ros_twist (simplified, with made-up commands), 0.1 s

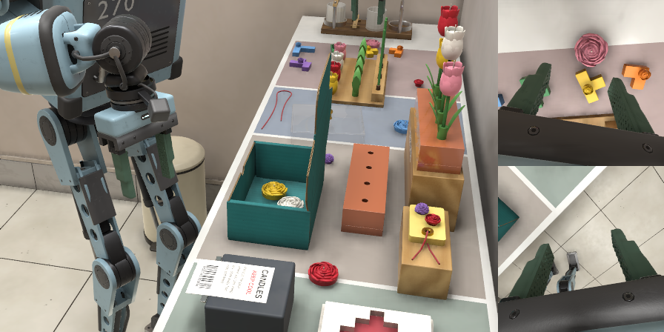R 523 -334 1023, 14 0 -99, 0 -100 0, 66. L 204 740 944, -3 13 -99, 97 24 0, 65. Base. Camera 1205 -852 1547, -58 63 -51, 74 68 0

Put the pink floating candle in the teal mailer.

right_twist: {linear: {x: 0.000, y: 0.000, z: 0.000}, angular: {x: 0.00, y: 0.00, z: 0.00}}
right_gripper: {position: 0.066}
left_twist: {linear: {x: 0.014, y: 0.069, z: -0.068}, angular: {x: 0.01, y: -0.03, z: 0.08}}
left_gripper: {position: 0.065}
cmd_vel: {linear: {x: 0.000, y: 0.000}, angular: {z: 0.00}}
